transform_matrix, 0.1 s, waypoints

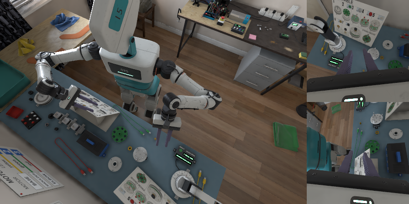R 383 -132 312, -12 61 -79, 89 -29 -35, 36. L 468 331 357, 58 6 -81, 19 -98 6, 36. Base. Camera 584 310 1100, -40 -12 -91, -31 95 1
right matrix: 0.438 0.891 -0.117 0.383 0.742 -0.285 0.607 -0.132 0.508 -0.352 -0.786 0.312; gripper: 0.036
left matrix: 0.795 0.191 0.576 0.468 0.192 -0.980 0.061 0.331 0.576 0.062 -0.815 0.357; gripper: 0.036
base: 0.000 0.000 0.000

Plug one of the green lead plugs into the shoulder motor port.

right matrix: 0.415 0.904 -0.103 0.383 0.792 -0.303 0.531 -0.063 0.448 -0.302 -0.841 0.312
left matrix: 0.792 0.386 0.474 0.463 0.369 -0.920 0.132 0.351 0.487 0.071 -0.871 0.316
